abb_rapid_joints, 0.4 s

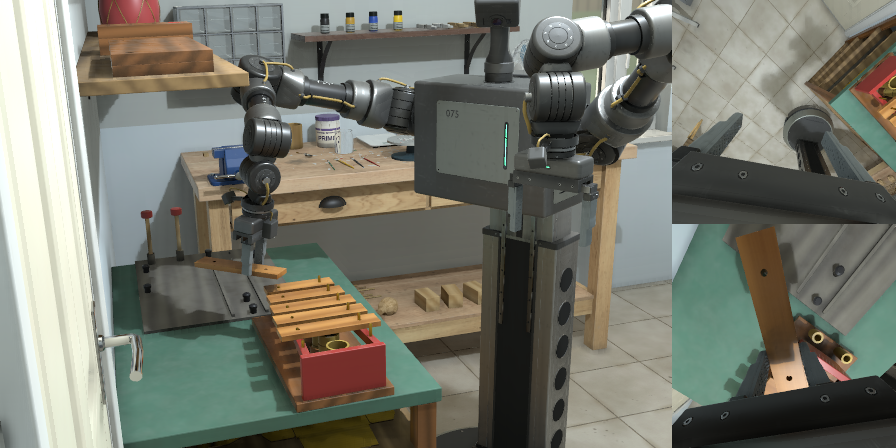R joints 109 28 -122 98 -71 7 48, 553 -283 164, 5 -14 -99, -94 -33 0, 41. L joints -38 140 43 100 -76 35 138, 499 389 364, 0 0 -100, 0 -100 0, 110. Torso joints 723. Base. Camera 1559 967 740, -68 -67 -29, -70 72 -3
T_ROB_R: MoveAbsJ [108.8,28.2,-122.3,98.3,-71.2,7.4,47.7], vmax, fine, tool0;
T_ROB_R: g_MoveTo 41.4;
T_ROB_L: MoveAbsJ [-37.5,139.9,43.0,100.2,-75.7,35.4,138.3], vmax, fine, tool0;
T_ROB_L: g_MoveTo 110.0;
Set_torso [722.7];
Set_base [0.0,0.0,0.0];

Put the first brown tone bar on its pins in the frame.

T_ROB_R: MoveAbsJ [107.8,14.0,-119.2,93.5,-70.4,9.6,43.7], vmax, fine, tool0;
T_ROB_R: g_MoveTo 33.4;
T_ROB_L: MoveAbsJ [-37.5,139.8,43.0,100.3,-75.6,35.4,138.3], vmax, fine, tool0;
Set_base [-0.1,0.0,0.0];
